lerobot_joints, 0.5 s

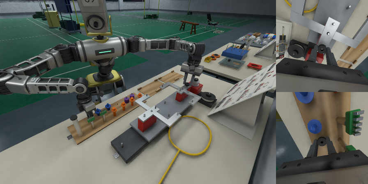R joints 83 55 -98 129 -102 82 -30, 326 -184 33, 0 0 -100, 96 26 0, 27. L joints 88 70 -77 93 -90 100 -42, 437 405 153, 0 0 -100, -91 -42 0, 27. Torso joints 337. Base. Camera 879 -180 559, -72 38 -58, 47 88 1
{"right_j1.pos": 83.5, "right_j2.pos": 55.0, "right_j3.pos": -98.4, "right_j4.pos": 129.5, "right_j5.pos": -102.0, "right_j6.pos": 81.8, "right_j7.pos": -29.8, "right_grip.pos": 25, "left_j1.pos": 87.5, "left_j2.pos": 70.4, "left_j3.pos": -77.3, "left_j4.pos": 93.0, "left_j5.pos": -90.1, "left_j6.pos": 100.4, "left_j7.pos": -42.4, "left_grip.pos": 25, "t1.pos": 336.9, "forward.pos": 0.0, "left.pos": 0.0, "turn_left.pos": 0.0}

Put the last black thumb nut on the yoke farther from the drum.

{"right_j1.pos": 94.2, "right_j2.pos": 50.8, "right_j3.pos": -91.1, "right_j4.pos": 127.0, "right_j5.pos": -86.9, "right_j6.pos": 90.4, "right_j7.pos": -26.9, "right_grip.pos": 1, "left_j1.pos": 87.2, "left_j2.pos": 70.3, "left_j3.pos": -77.2, "left_j4.pos": 93.0, "left_j5.pos": -90.2, "left_j6.pos": 100.0, "left_j7.pos": -42.5, "left_grip.pos": 0, "t1.pos": 337.3, "forward.pos": -0.1, "left.pos": 0.0, "turn_left.pos": 0.0}
